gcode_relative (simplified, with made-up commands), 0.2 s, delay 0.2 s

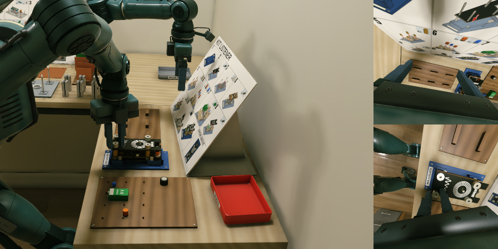R 343 39 65, 0 1 -100, 90 45 1, 21. L 524 273 155, 0 0 -100, 0 -100 0, 110. Base. Camera 409 -849 584, 12 88 -46, 99 -9 7

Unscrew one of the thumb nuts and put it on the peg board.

T1 G91 G1 X-0.3 Y0.1 Z0.7 A0.0 B0.0 C23.2 S10.4
